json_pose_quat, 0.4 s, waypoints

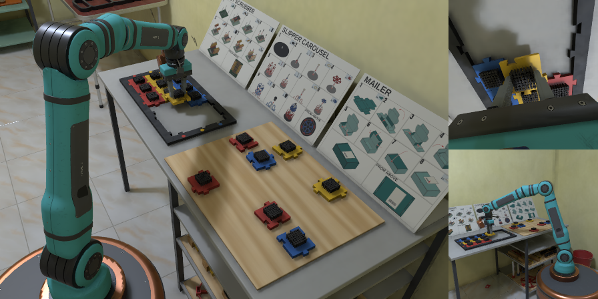R 679 324 64, 0 -1 -100, -98 18 0, 41. Camera -84 -807 893, 51 58 -63, 76 -66 2
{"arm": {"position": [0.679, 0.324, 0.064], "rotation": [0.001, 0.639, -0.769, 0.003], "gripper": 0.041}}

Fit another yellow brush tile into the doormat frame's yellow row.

{"arm": {"position": [0.679, 0.327, 0.048], "rotation": [0.000, 0.639, -0.770, 0.002], "gripper": 0.031}}
